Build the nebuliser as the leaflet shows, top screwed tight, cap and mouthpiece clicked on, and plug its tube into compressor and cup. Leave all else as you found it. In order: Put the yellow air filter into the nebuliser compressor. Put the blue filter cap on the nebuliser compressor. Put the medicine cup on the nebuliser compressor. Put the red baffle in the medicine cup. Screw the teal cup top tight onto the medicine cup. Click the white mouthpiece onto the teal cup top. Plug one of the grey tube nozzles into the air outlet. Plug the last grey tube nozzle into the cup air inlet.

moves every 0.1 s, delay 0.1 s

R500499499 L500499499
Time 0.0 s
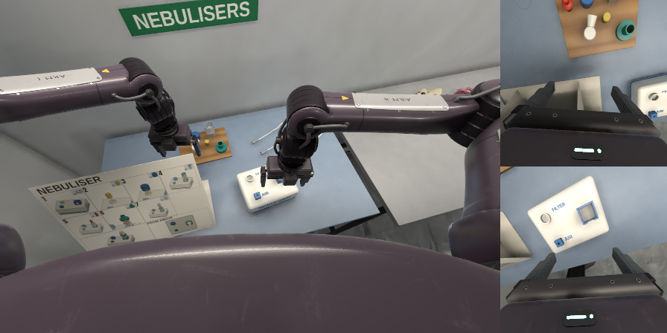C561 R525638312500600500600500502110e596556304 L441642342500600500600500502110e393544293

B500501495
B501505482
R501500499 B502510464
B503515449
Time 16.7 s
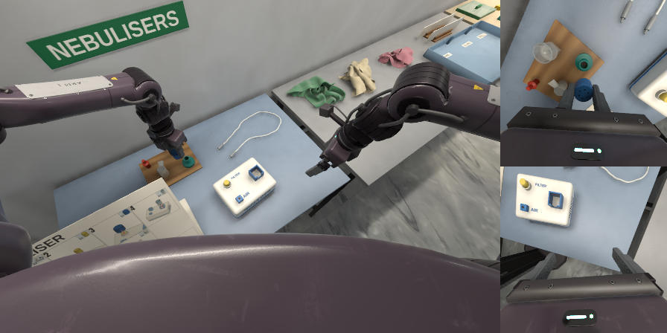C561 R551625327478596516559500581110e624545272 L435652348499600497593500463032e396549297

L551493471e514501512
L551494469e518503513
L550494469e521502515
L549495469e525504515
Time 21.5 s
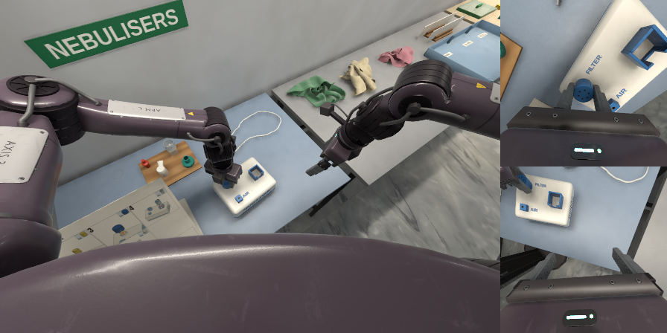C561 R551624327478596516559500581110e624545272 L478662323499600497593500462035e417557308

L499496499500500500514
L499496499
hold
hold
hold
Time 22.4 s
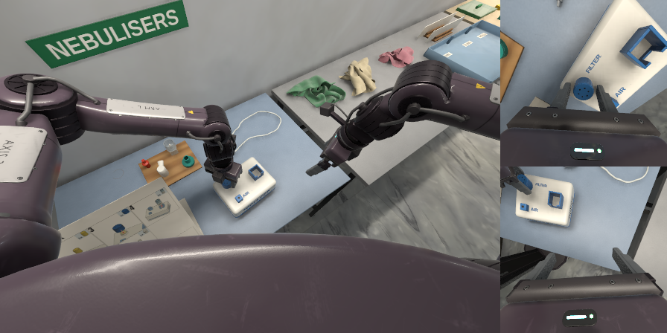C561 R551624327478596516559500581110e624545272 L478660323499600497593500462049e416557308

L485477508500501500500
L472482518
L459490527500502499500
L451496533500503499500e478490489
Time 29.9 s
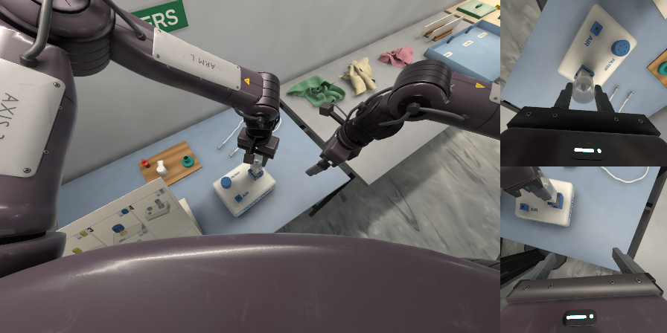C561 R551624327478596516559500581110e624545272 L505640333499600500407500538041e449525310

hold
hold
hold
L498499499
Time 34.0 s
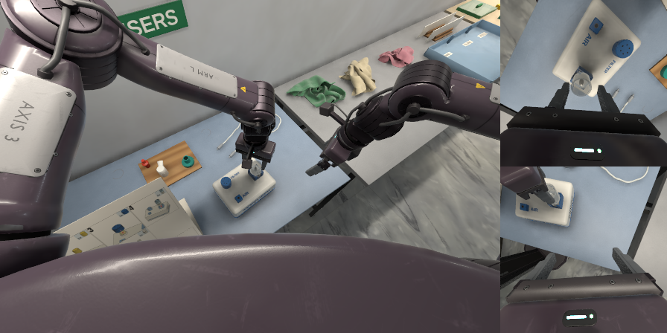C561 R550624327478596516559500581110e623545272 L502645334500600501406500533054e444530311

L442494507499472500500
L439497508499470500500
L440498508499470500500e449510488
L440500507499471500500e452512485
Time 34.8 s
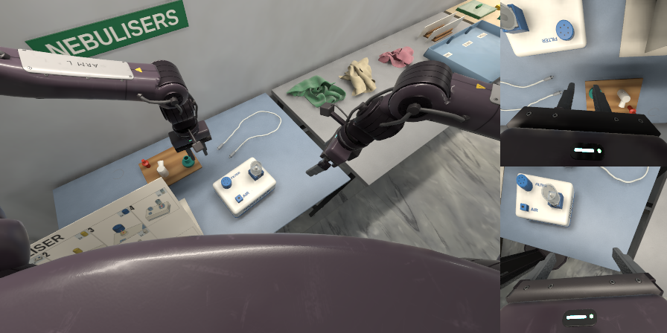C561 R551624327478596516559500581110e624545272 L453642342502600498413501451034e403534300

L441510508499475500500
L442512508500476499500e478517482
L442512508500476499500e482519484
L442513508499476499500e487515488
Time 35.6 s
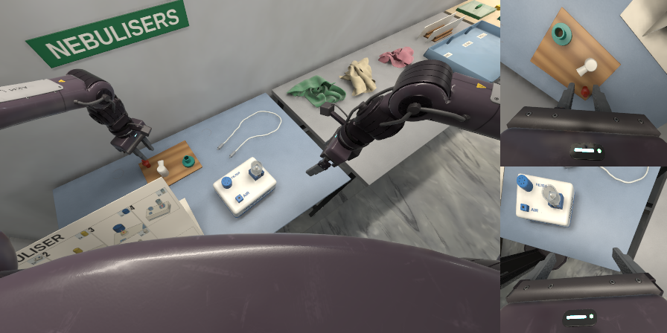C561 R551624327478596516559500581110e625545272 L402653349506600498469500405034e386546286

L480504502500492500500
L491502501500496500500
hold
L501498499
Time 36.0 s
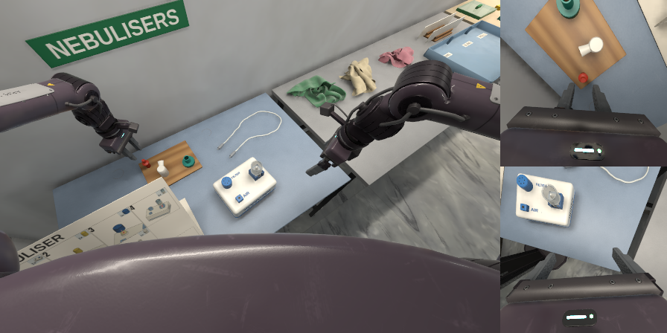C561 R551624327478596516559500581110e625545272 L392655351507600499483500401034e386548286

hold
hold
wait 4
L502499499
hold
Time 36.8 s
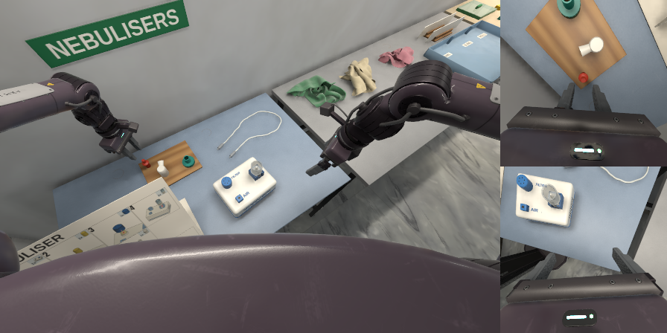C561 R551624327478596516559500581110e625545272 L392655351507600499483500401034e386548286

hold
hold
L501508499
L501518499
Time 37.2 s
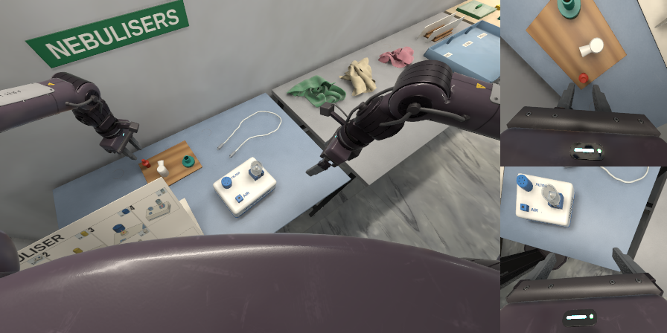C561 R551624327478596516559500581110e625545272 L393655351507600499483500401034e386548286

L500524499
L500524499
L500520499
L500514500
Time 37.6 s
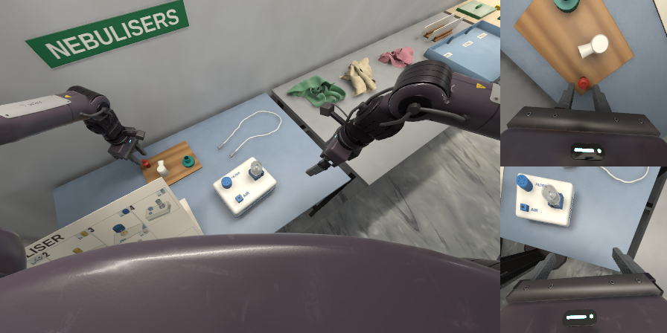C561 R551624327478596516559500581110e625545272 L393666351507600499483500402034e388553289

L500506499
hold
hold
L501499499500500500476
hold
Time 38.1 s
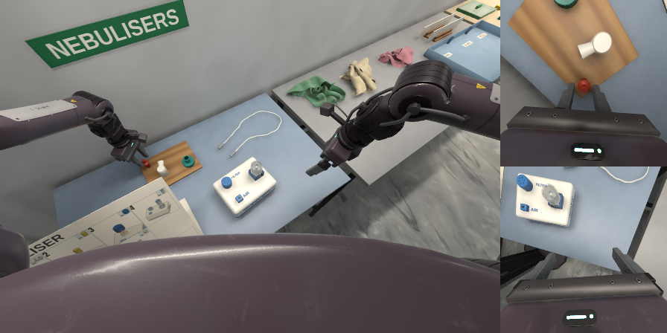C561 R551624327478596516559500581110e625545272 L392669351507600499483500402034e389556290

hold
hold
hold
hold
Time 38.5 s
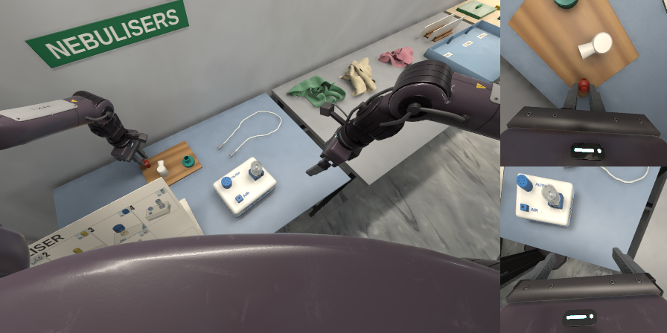C561 R551624327478596516559500581110e625545272 L393669351507600499483500402013e390556290

L500499499500500501497
hold
hold
hold
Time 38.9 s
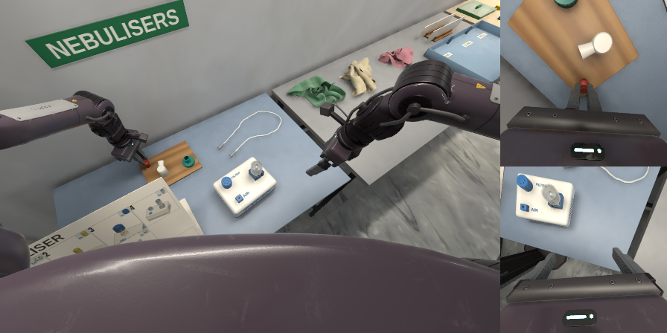C561 R551624327478596516559500581110e625545272 L393669351506600499483500402012e390556290

L500488498
L502475498
L510468497
L521467494e495480496
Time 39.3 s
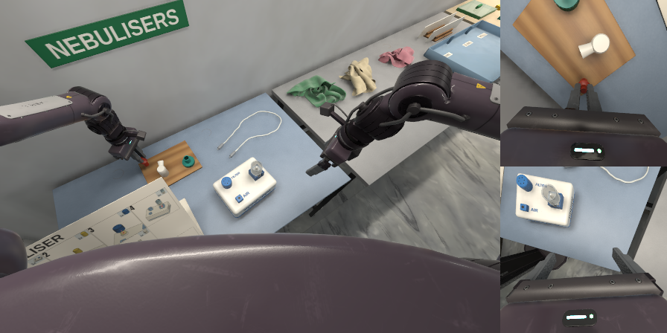C561 R551624327478596516559500581110e625545272 L393664351506600499483500402012e388553288

L537471490e496482497
L550476488
L555480487499500500500
L556480487
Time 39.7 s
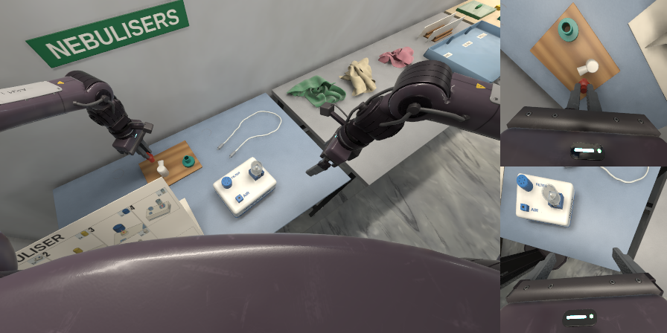C561 R551624327478596516559500581110e625545272 L408651348506600499483500402012e385546286

L556480488499499499500
L556481488
L556482488e518493518
L556483489
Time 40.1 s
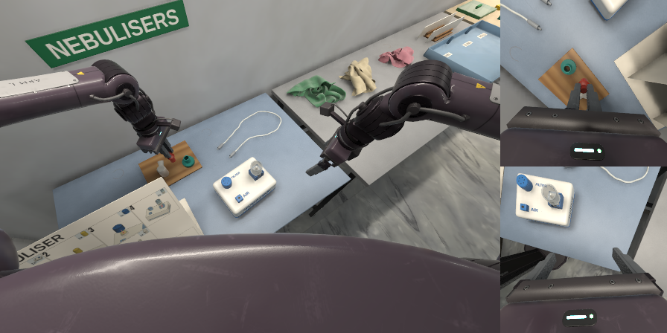C561 R551624327478596516559500581110e624545272 L432643343507600498484499401012e388544289

L556484490
L557485491
L557486491
L557487492500499500500e537493524
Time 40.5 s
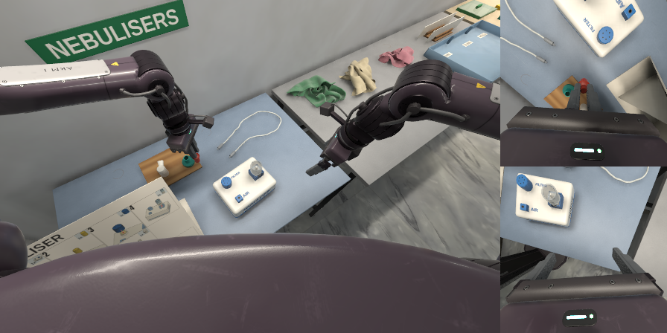C561 R551624327478596516559500581110e624545272 L457636339506600498484499401012e398541298

L557488492e544485523
L557488493e545486520
L557489493
L556489494e548493514
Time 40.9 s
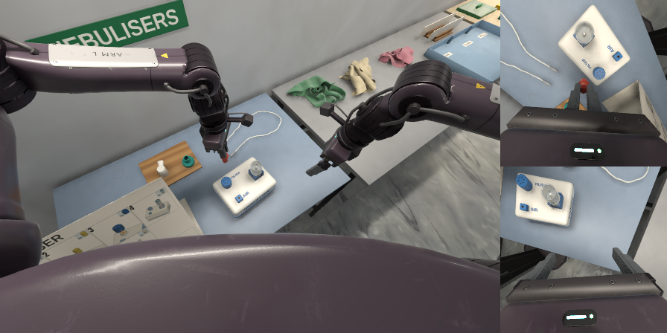C561 R551624327478596516559500581110e624545272 L482631336506600498485499401012e415537307

L547493494501500500500e545489509
L536497495e535493505
L521504497
L507509498
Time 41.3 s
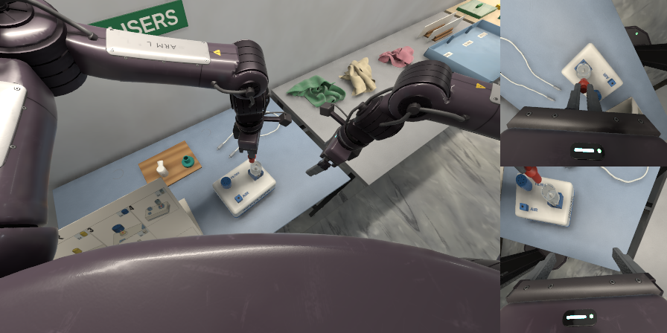C561 R551624327478596516559500581110e624545272 L503628334505600499485500401012e433533311

L499507499
L498503499
L499500499
hold
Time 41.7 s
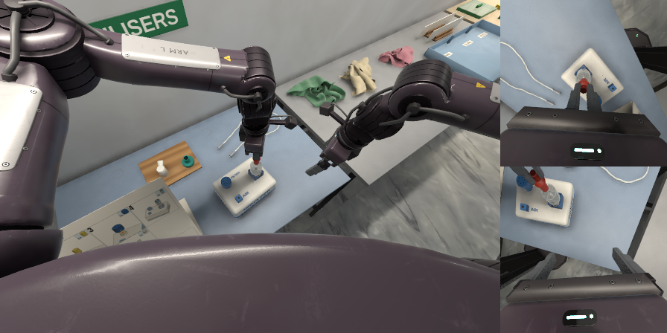C561 R551624327478596516559500581110e624544272 L506631334506600499485500401012e436535312

hold
hold
hold
hold
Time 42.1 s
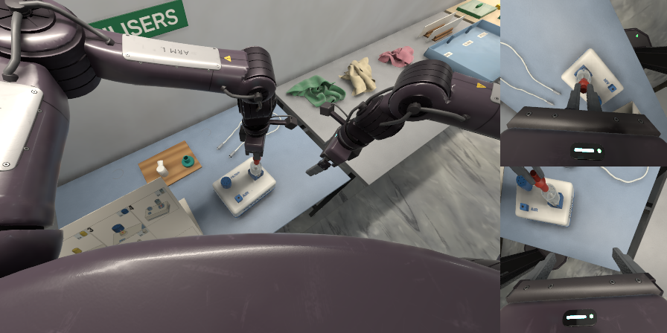C561 R551624327478596516559500581110e624545272 L506631334506600499485500401012e436535312

hold
L498500499
L497500499
hold
hold
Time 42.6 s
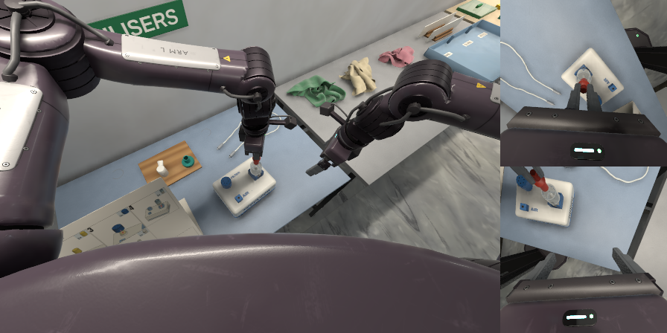C561 R551624327478596516559500581110e624545272 L505631334506600499485500401012e435535312

hold
L499509498
L499519498
L499524498
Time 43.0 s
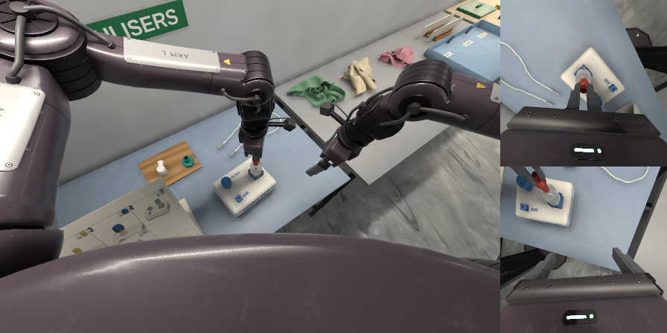C561 R551624327478596516559500581110e624545272 L505634334506600499485500401012e435536312

L500524499
L499521499
L499516499
L499508499
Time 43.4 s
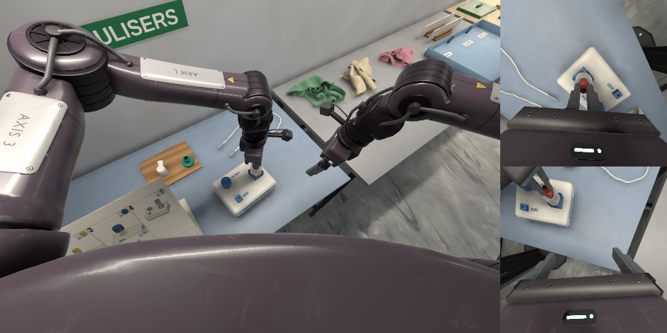C561 R551624327478596516559500581110e624545272 L505644334506600499485500401012e437542313

hold
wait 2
L498501499500500500513
hold
hold
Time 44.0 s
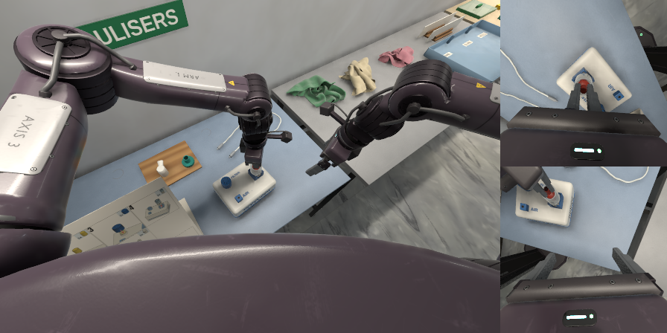C561 R551624327478596516559500581110e624545272 L505645334506600499485500401012e437543313

hold
hold
hold
L499493499
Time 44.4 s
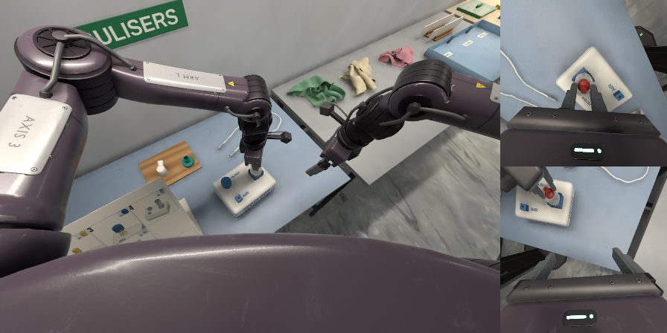C561 R551624327478596516559500581110e624545272 L505645334506600499485500401025e437544313

L497483499
L486484502500500500540
L469496508500500501540e481493497
L455507513500500501540e476498496
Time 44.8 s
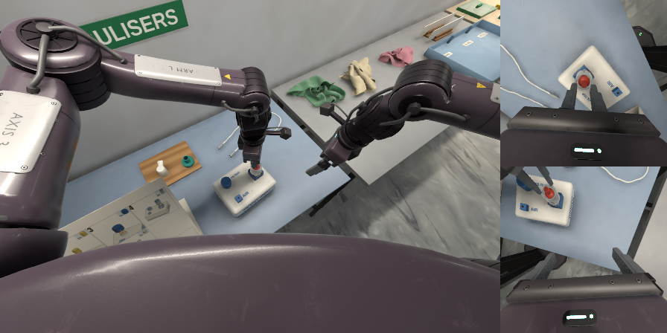C561 R551624327478596516559500581110e624545272 L503641334506600499485500401025e434541313

L447513515500500502540e470500494
L443516515500500502540e472503493
L444516515500500502540e472503492
L444515515500500502540e475504492
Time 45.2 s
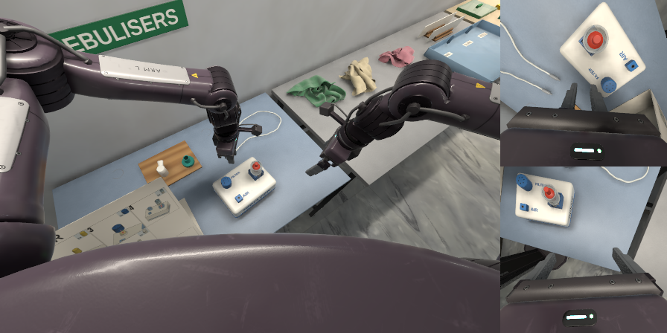C561 R551624327478596516559500581110e624545272 L482646341503600499485499401025e422540310

L444517515500500501539e478505492
L445518516501500501500
L445519516
L449517515e481515492
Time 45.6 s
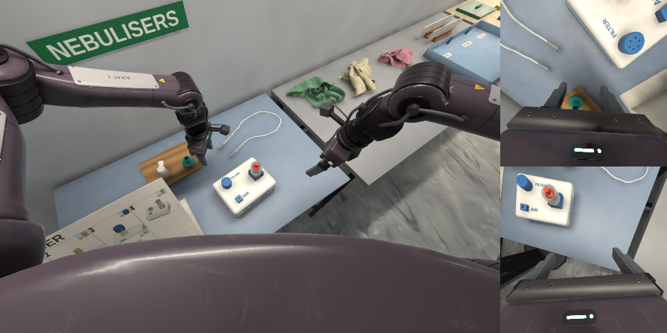C561 R551625327478596516559500581110e624545272 L457654348501600499485499401065e411543306

L455515512e485517493
L465512509501499501500e492511497
L475508506
L486503503
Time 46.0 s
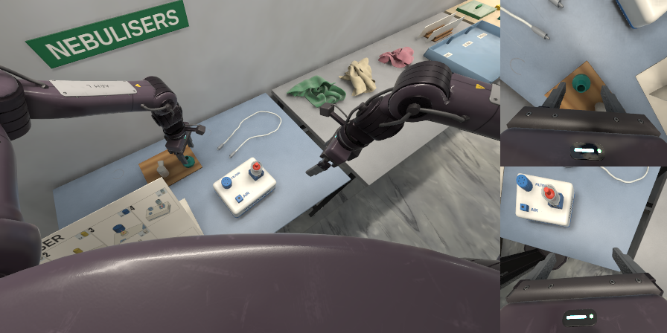C561 R551624327478596516559500581110e625545272 L438661354501600500485500401068e405548302

L495501501
hold
hold
hold
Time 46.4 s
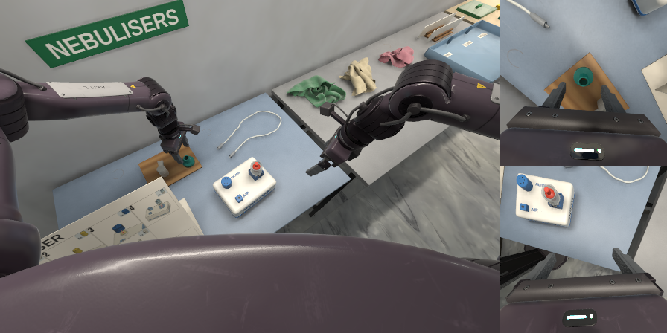C561 R551624327478596516559500581110e624545272 L434662355500600500485500401068e404548302

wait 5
L501499499
hold
hold
hold
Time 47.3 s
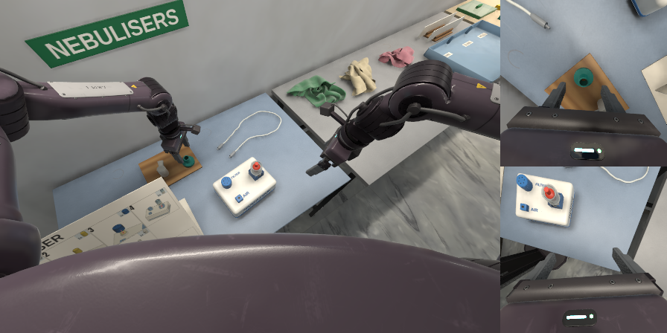C561 R551624327478596516559500581110e624545272 L435662355500600500485500401068e404548302

L499510498
L500522498
L500529499500501500500e510524504
L500530500e510527503
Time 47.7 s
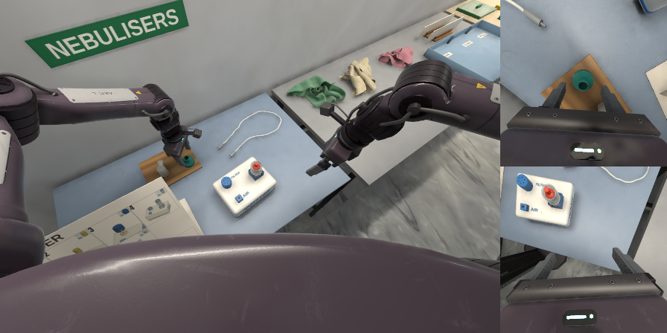C561 R551624327478596516559500581110e624545272 L435668355500600500485500401068e405551303

L499525499
L500517499
L500508499
hold
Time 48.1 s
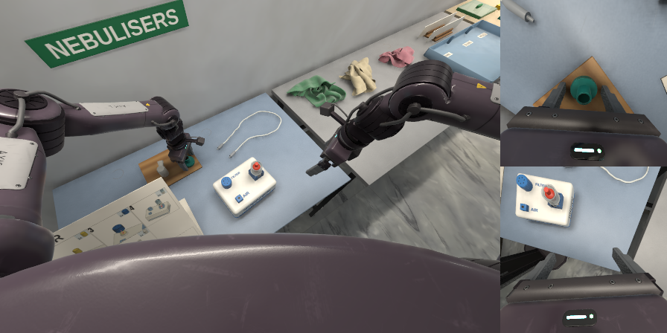C561 R551624327478596516559500581110e624545272 L435678355500600500484500401068e408560303

hold
L500499498500500500460
L500500499500500500460
L500500499500500500460
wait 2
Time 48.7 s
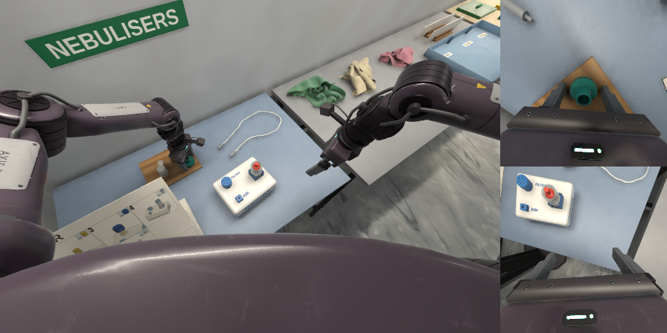C561 R551624327478596516559500581110e624545272 L435679355500600500484500401068e409561304

L499499499500500500460
L499499499500500500490
L500499499500500500490
L500499499500500500490
hold
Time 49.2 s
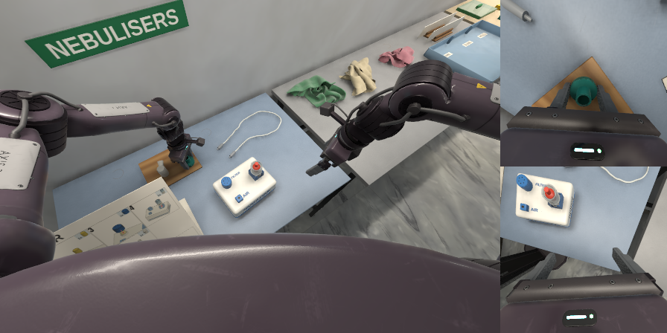C561 R551624327478596516559500581110e624545272 L435679355500600500484500401050e409561304

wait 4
R491508499502498503460 L499487498
R480517499503496506460 L500474498500499500500
R469525498504495509460 L506464496500497500500
R460531498506493512500 L515460491500495500500
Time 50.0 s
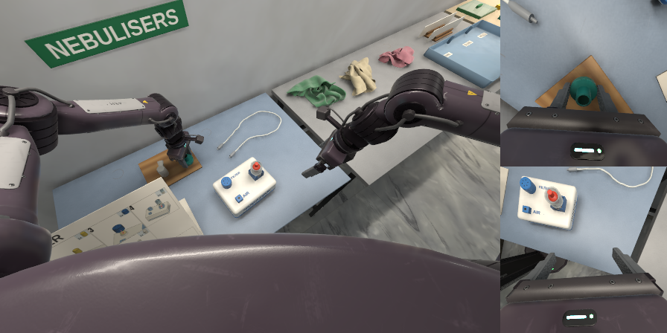C561 R547628327473595517556501583110e624546272 L435673355500600500485500401050e406557303

R454535495508493514460 L529463483499490500500e497483499
R452535493509493514460 L541469476499485500500e503489503
R456531491508494513460 L547472474499482500500e508492506
R462525490507496511460 L549473474499482500500
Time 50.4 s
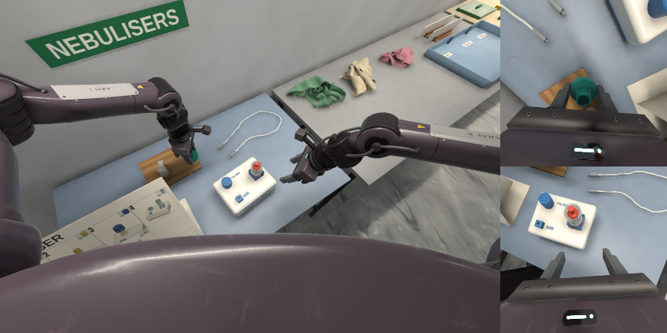C561 R528643325454586522547502588066e622555277 L447658349500600500500500400050e403550302

R472518493506497508460 L550475477499482500500
R481511495505498506463 L552477480499482500500
R491505497e498506502 L554479484500481500500e535491516
Re497500504 L556481487500481500500e542485518
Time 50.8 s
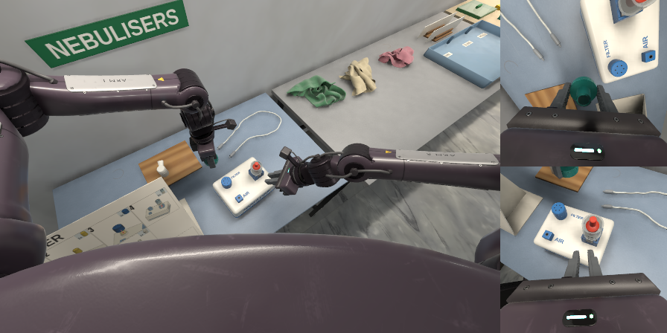C561 R515651323442577527542500591008e618562281 L469646339500600499527499404050e410548306

R500499499 L557483489500481500500e548485515
L557485491500481500500e549487512
L549489494500484499500e545488507
L538494495501487499500
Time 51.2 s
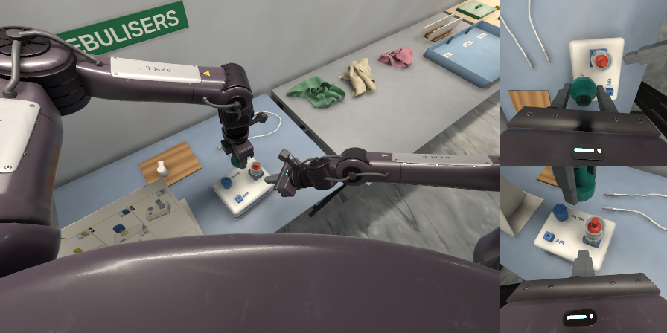C561 R514653322442577527542500591000e617563281 L494640335500600499553499415050e430542312

L522502497501492499500
L507509498
L500508499500499500500
hold
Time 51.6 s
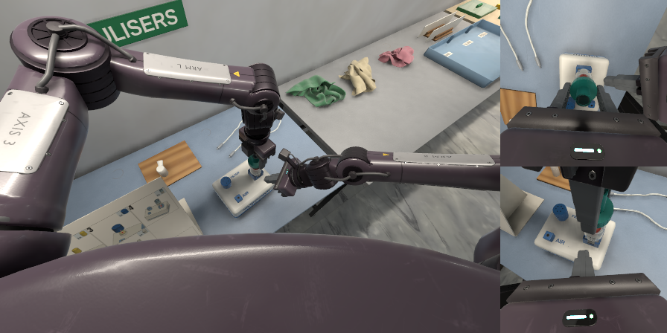C561 R514651322442577527542500591000e617562281 L505640334500600500564499423050e439542313

hold
hold
hold
hold
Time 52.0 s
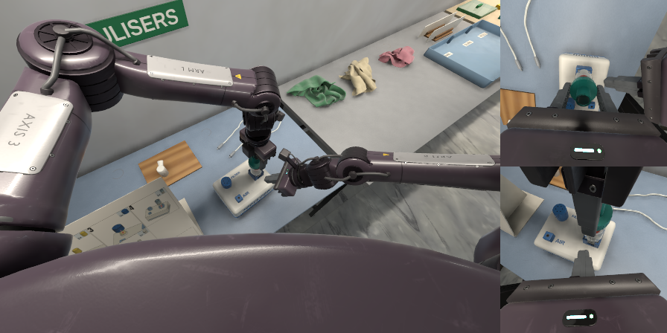C561 R514652322442577527542500591000e617562281 L505640333500600500564500423050e440542313

hold
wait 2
R498500500 L498500499
hold
hold
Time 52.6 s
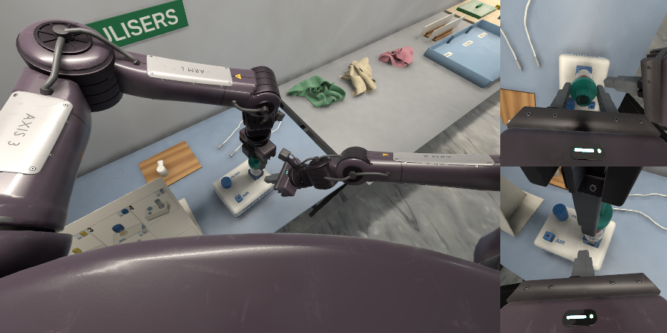C561 R514652323442577527542500591000e617562281 L505640334500600500564500423050e440542313

hold
R497508499 L500507499
R495518500 L501515500
R495522502 L500516500
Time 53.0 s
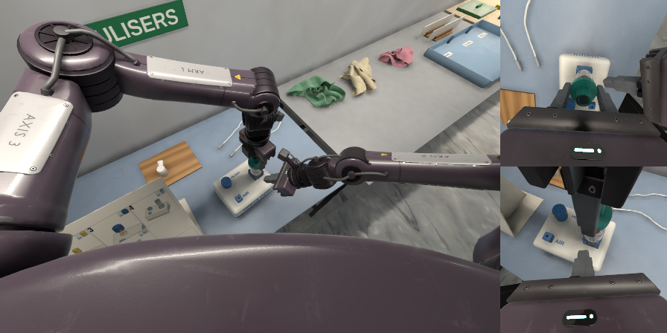C561 R513653323442577527542500591000e617563282 L505642334500600500564500423050e440543313

R495521502 L499512500
R496518500 L499507499
R498513498
R500509499
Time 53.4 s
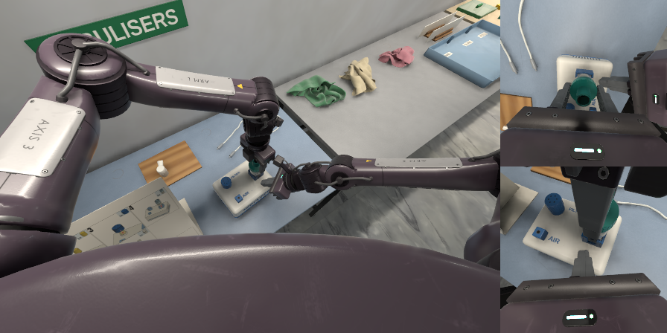C561 R511662324441576527542500591000e613568285 L505647334500600500564500423050e441546313

hold
hold
L499502499500513500500
L499502499500526500500e505492500
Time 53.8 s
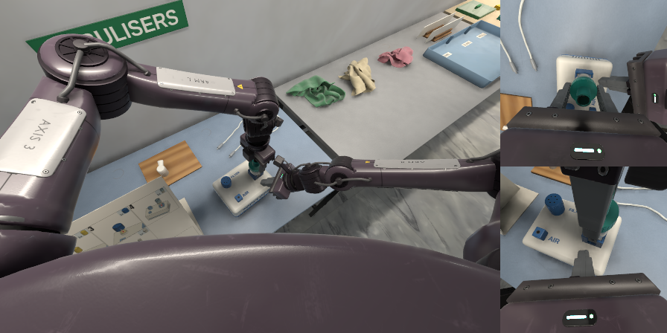C561 R511662325441576528542500591000e613569286 L505647335500600500564500423050e441547314

L499502498500538500500
L499502498500546500500
L498502498500549500500e508486499
L498502498500550500500
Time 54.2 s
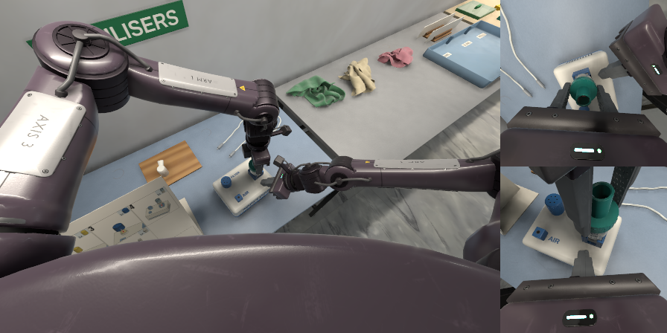C561 R511662325441576528542500591000e613569286 L505647335500600500517500401050e443542314

L498502498499550500500
L498502498499550500500e511485497
L497502498500550500500
L497502497500550500500
